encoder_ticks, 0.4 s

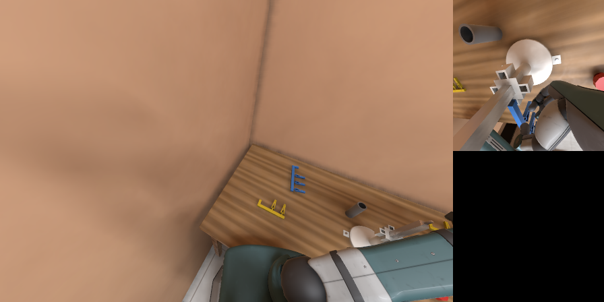R joints 74 49 78 104 5, 182 -366 135, -23 97 -4, -5 -5 -100, 15, tips 17 26 106, 17 68 108, 6 43 74. Torso joints 487. Base. Head 8 46. Camera 19 184 719, 68 9 -72, 13 -99 0
2893,2610,2933,3228,2099,15,17,26,106,17,68,108,6,43,74,487,0,0,2048,2135,2576

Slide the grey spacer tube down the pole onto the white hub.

2933,2566,2839,3280,1993,15,17,26,107,17,68,107,6,44,73,487,0,0,2048,2135,2576
